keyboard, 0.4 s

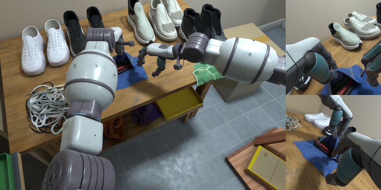R 33 664 597, -31 95 3, -74 -26 62, 58, tips 21 19 153, 30 97 155, 6 97 155. L -94 631 673, 13 97 19, 8 18 -98, 0, tips 21 -47 152, 29 -62 154, 7 -61 152. Base. Camera 1495, 1 83 56, 100 -1 0

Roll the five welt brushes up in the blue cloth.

R> x1 L> a4 f3 s5 i3 q2 j1
